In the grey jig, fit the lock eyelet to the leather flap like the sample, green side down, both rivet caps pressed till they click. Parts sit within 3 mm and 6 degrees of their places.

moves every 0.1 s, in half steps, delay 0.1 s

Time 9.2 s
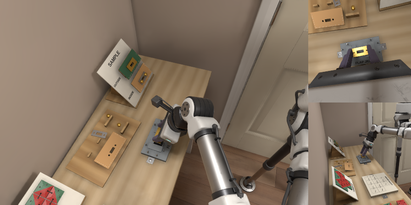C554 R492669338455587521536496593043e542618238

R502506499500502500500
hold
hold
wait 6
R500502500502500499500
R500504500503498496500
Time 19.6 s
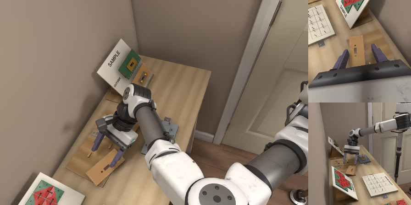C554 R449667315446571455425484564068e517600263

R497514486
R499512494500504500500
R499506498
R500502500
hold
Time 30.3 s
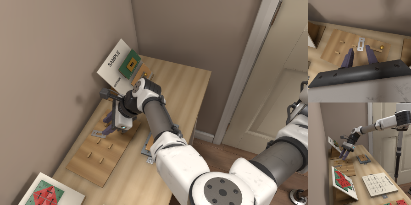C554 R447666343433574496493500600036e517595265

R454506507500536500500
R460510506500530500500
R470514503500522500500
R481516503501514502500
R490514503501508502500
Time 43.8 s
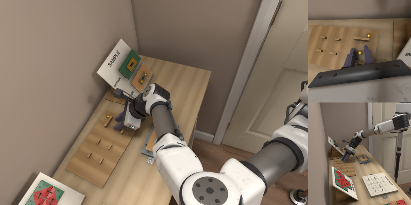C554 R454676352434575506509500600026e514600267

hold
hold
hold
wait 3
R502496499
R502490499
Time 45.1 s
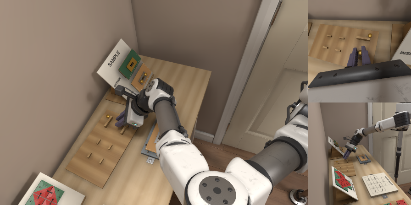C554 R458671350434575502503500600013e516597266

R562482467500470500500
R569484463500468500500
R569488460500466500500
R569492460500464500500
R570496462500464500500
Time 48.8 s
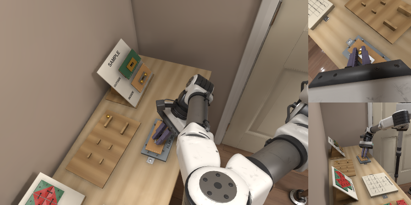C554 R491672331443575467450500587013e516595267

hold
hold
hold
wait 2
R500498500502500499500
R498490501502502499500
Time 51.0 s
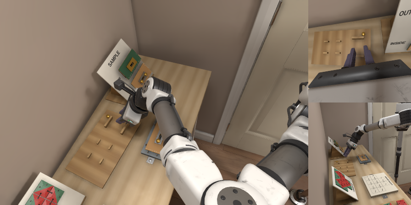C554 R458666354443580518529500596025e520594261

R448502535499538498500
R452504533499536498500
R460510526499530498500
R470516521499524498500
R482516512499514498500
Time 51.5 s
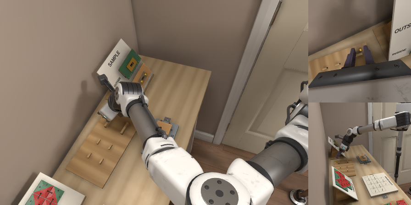C554 R445668362452581534557500582025e516597265

R490514507500508500500
R496510502
hold
hold
hold
R500500500
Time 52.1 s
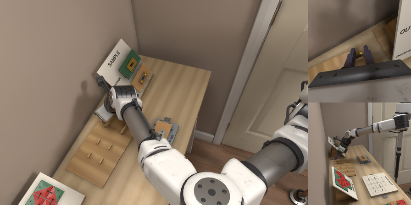C554 R444671363454581536562500579025e514600267

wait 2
R500502500
R500506500
R502512499
R502518499
R500520500
R500520500
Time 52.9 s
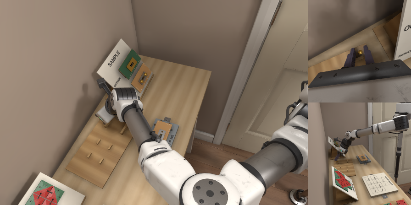C554 R444674363454581536562500579025e514601267

R500516500e497502504
R500512500
hold
R500504500
R500502500499500498475
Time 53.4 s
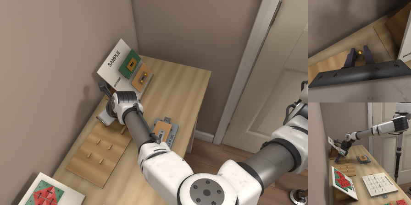C554 R444677363454581536562499579025e514603267

hold
hold
hold
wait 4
R500498500
R500496500
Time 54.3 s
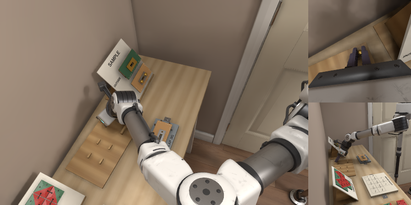C554 R444677363455582536562499579013e513603267

R500488500
R502480499
R510472497
R521468493501504502500
R541468483501508502500
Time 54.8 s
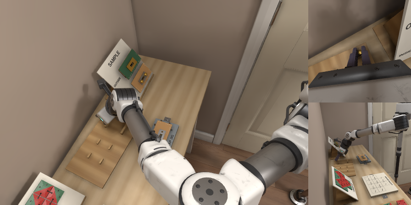C554 R445673363455582536562499579013e514600267

R564474475500512500500
R583482469499514498500e550472450
R595488465499516498500e559474445
R602492461500518500500e570478439
R603494460502518499500e575484441
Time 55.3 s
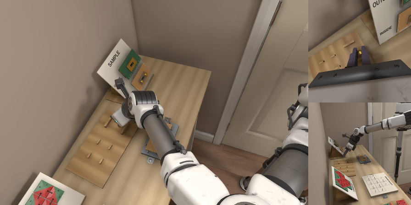C554 R462667356458582540570500572013e526594255

R603498462501518497500e575486446
R599500464499518498500e575490450
R587506467500516500500e569496460
R570512473500514500500
R545516482
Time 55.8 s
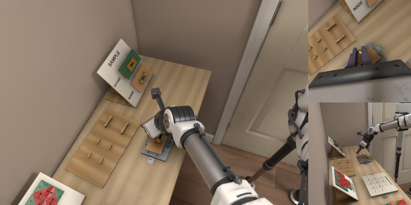C554 R489666346465581547580500560013e546591241

R525516491499504498500
R510512497
R504508498
hold
hold
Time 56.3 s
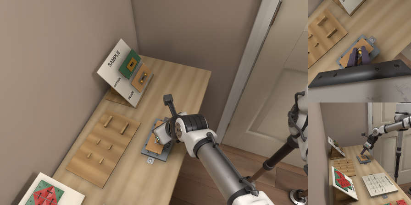C554 R495669343468582548583500556013e551592238

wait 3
R498500501
hold
R498504501501500497500
R500506500
R500508500
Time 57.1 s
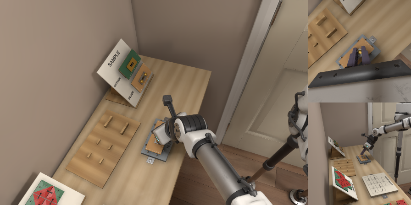C554 R495670343468582548583499556013e550592238

R500508500
R500508500499500498500
R500508500
hold
R500502500
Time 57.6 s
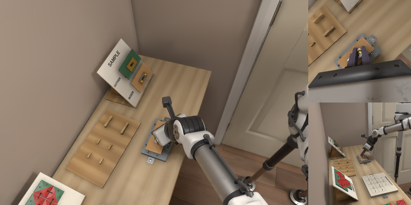C554 R495672343469582548583498556013e549594238

hold
hold
hold
R500500500500500500512
hold
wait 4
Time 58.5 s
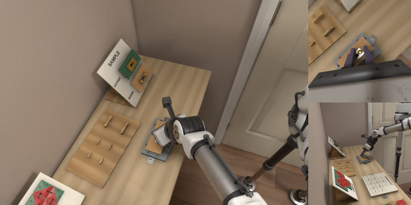C554 R495672343469582548583498556025e549594238

R500498500
R500496500
R500490500
R500484500
R498484501
R499488503
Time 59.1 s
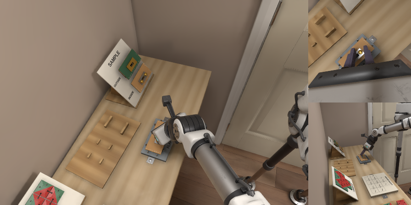C554 R495670343469582548583498556025e550593238

R499492503
hold
hold
R500502500500500500475
hold
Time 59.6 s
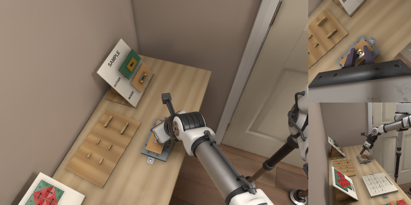C554 R495668344469582548583498556025e550591238

R500500500
hold
hold
hold
hold
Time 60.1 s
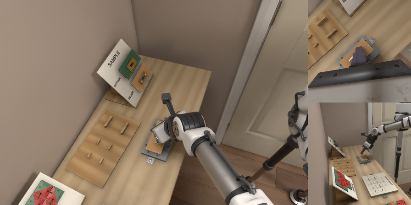C554 R495668344469582548583498556000e550592238

R500502500
R500504500
R500508500
R500510500
R500512500
R500512500
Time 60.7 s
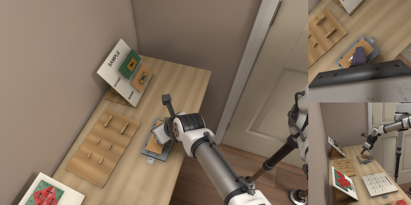C554 R495670344469582548583498556000e550593238

R500514500
R500518500e494504501
R500520500e492504502
R500524500
R500526500
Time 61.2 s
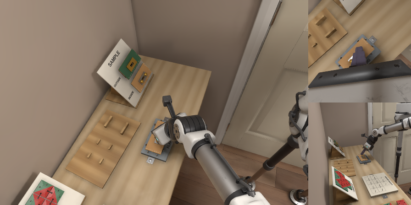C554 R495671344468581549583499556000e549593238

hold
hold
R500524500
R500520500
R500510500
R499500498
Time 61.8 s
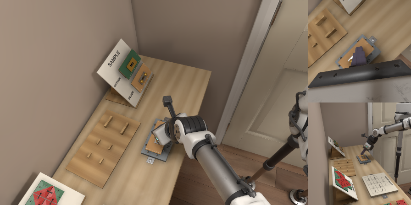C554 R495671344468581549583499556000e550593238

R495492491
R491486480
R486488466
R485496460
R486506466
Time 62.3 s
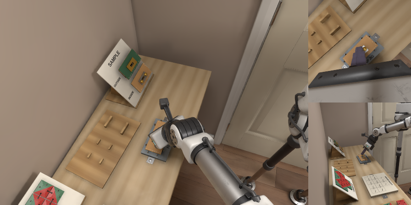C554 R493668338469582548583498556000e553591237

R490512478
R496514489e504502498
R501512497
R500514500
R500518500
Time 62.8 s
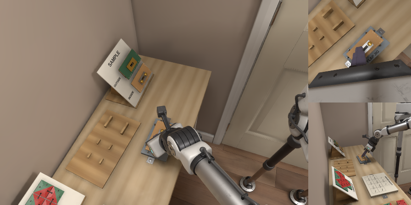C554 R491670335469582548583498556000e557593235

R500522500
R500526500
R502528499
hold
hold
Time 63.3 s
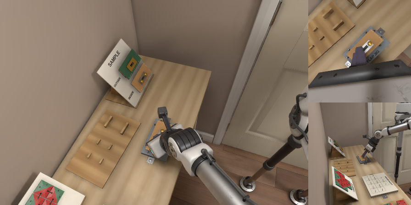C554 R491671334468581549583499556000e557594235

R500526500
R500524500
R500516500
R500506500
R500492500
R501474502497500499540e504496500
R501452502498500501540e512506493
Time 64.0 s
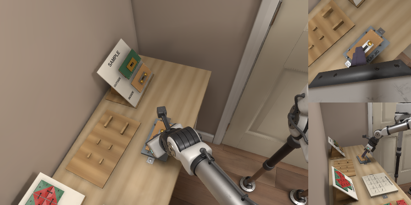C554 R491670334469582548583498556000e557593235

R501442502500500500540e513548482
R498438501500500500540e505586477
R497438499500500500540e499578485
R500446500500500500540e495542496
R500460500500500500540e496514500
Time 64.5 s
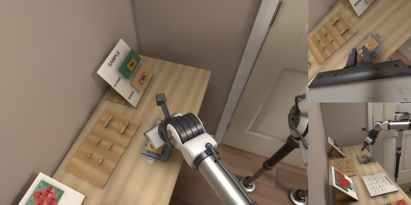C554 R491655334469582548583499556025e559606231

R500476500502500499540e496506502
R500488500502500499527e500502500
Re500502500
hold
hold
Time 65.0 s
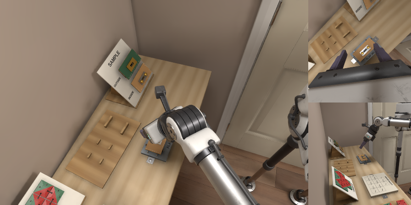C554 R491648334469582548583498556081e559608231

hold
hold
hold
hold
hold
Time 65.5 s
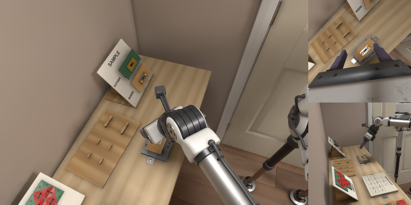C554 R491649334469582548583498556081e559608231

hold
hold
hold
hold
hold
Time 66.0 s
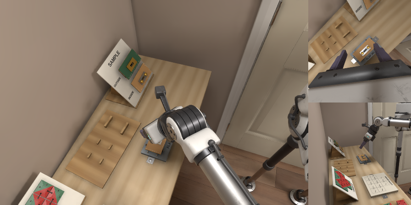C554 R491649334469582548583498556081e559608231

done
